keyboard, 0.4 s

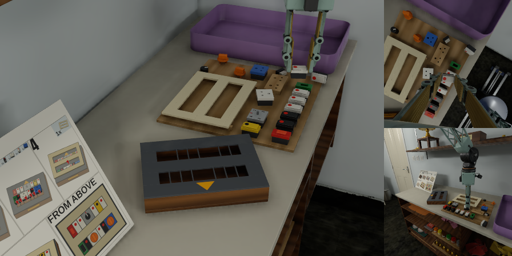R 288 628 1251, -1 100 1, 100 1 -6, 45. Base. Camera 758, -1 56 83, 100 1 0

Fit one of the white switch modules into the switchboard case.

> a53 r10 s94 q25 x8
